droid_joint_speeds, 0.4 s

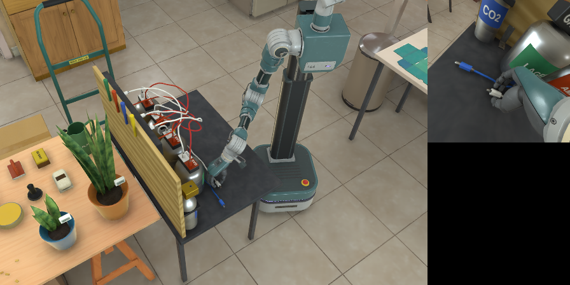R joints -7 12 23 95 -13 -65 57, 409 -455 715, 11 3 -99, 33 -94 1, 22, tips 15 28 124, 24 65 125, 6 65 125, -10 41 66, -21 40 59. Torso joints 737. Base. Camera 1500 -564 2334, -64 5 -77, 7 100 1

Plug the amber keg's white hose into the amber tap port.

[0.01, -0.01, 0.00, -0.03, -0.01, 0.03, 0.01, 0.87, 0.000, 0.012, 0.000, 0.000, -0.012, 0.000, 0.000, -0.011, -0.002, 0.000, 0.000, 0.000, 0.000, 0.000, 0.000, -0.001, 0.000, 0.000, 0.000]
